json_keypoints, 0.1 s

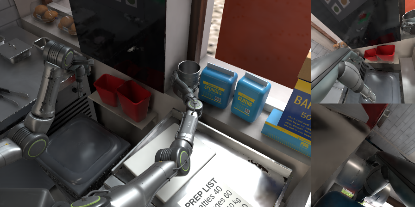R 952 -576 952, 90 -43 -4, 43 90 -3, 114, tips 18 -11 147, 25 123 148, 5 124 149, -15 124 145, -33 123 123. L 699 -118 1150, 0 0 -100, -100 0 0, 114, tips 18 13 147, 25 -124 148, 5 -124 149, -15 -125 145, -33 -123 122. Camera -159 -423 1884, 71 1 -70, 1 -100 -1
{"right": {"points": [843.6, -523.4, 956.4, 922.5, -635.9, 953.8, 980.7, -515.1, 949.6], "thumb": [18.3, -11.0, 147.5], "index": [25.1, 123.1, 148.4], "middle": [4.7, 123.7, 149.1], "ring": [-14.9, 124.1, 144.7], "little": [-33.4, 122.6, 122.6]}, "left": {"points": [699.7, -117.8, 1270.1, 632.3, -117.6, 1150.2, 766.5, -117.6, 1149.9], "thumb": [17.9, 12.6, 147.0], "index": [25.1, -124.1, 148.4], "middle": [4.7, -124.5, 149.1], "ring": [-14.9, -125.3, 144.7], "little": [-33.4, -123.0, 122.4]}}

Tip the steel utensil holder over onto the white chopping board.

{"right": {"points": [844.8, -524.3, 956.5, 925.7, -632.6, 953.9, 979.8, -520.4, 949.8], "thumb": [18.3, -3.0, 148.5], "index": [25.1, 115.1, 149.4], "middle": [4.7, 118.7, 149.1], "ring": [-14.9, 119.1, 144.7], "little": [-33.4, 118.6, 124.6]}, "left": {"points": [699.4, -117.7, 1270.0, 632.2, -117.6, 1150.1, 766.4, -117.6, 1150.0]}}
